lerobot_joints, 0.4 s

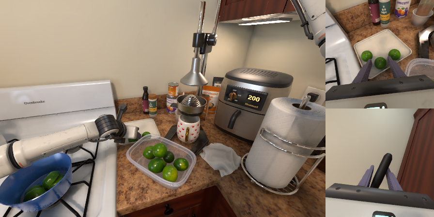R joints 109 14 -38 38 -126 29 -13, 778 -198 1609, 91 27 31, 22 -96 18, 44. L joints 76 35 -83 88 -137 59 56, 682 149 942, 69 -9 -72, -13 -99 0, 60. Torso joints 382. Base. Head 0 29. Camera 161 0 1378, 88 0 -48, 0 -100 0
{"right_j1.pos": 109.0, "right_j2.pos": 14.4, "right_j3.pos": -38.5, "right_j4.pos": 37.6, "right_j5.pos": -126.1, "right_j6.pos": 29.2, "right_j7.pos": -13.4, "right_grip.pos": 35, "left_j1.pos": 75.6, "left_j2.pos": 34.7, "left_j3.pos": -83.2, "left_j4.pos": 88.2, "left_j5.pos": -136.6, "left_j6.pos": 59.2, "left_j7.pos": 55.7, "left_grip.pos": 47, "t1.pos": 381.7, "forward.pos": 0.0, "left.pos": 0.0, "turn_left.pos": 0.0, "pan.pos": -0.3, "tilt.pos": 28.5}

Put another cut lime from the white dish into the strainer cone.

{"right_j1.pos": 109.0, "right_j2.pos": 14.4, "right_j3.pos": -38.5, "right_j4.pos": 37.6, "right_j5.pos": -126.1, "right_j6.pos": 29.2, "right_j7.pos": -13.5, "right_grip.pos": 35, "left_j1.pos": 74.8, "left_j2.pos": 33.6, "left_j3.pos": -83.4, "left_j4.pos": 85.7, "left_j5.pos": -137.2, "left_j6.pos": 57.7, "left_j7.pos": 55.2, "left_grip.pos": 47, "t1.pos": 381.7, "forward.pos": -0.2, "left.pos": -0.1, "turn_left.pos": 0.0, "pan.pos": -0.3, "tilt.pos": 28.5}
